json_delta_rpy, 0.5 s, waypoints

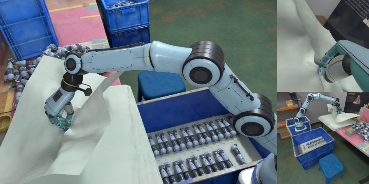R 595 769 892, 0 1 -100, -36 93 1, 0, tips 18 49 146, 25 63 150, 2 57 149, -14 56 142, -33 60 130. Camera -113 587 1654, 72 -12 -68, -24 -97 -8

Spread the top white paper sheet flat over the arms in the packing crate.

{"arm": {"position": {"x": 3.7, "y": -40.0, "z": 40.8}, "rotation": {"roll": -0.1, "pitch": 0.0, "yaw": -2.7}, "thumb": {"thumb_x": 5.4, "thumb_y": 36.3, "thumb_z": -19.4}, "index": {"index_x": -2.6, "index_y": -24.4, "index_z": -11.6}, "middle": {"middle_x": 3.1, "middle_y": -11.1, "middle_z": -6.7}, "ring": {"ring_x": 0.5, "ring_y": -0.3, "ring_z": -0.3}, "little": {"little_x": 0.3, "little_y": 0.7, "little_z": -0.2}}}
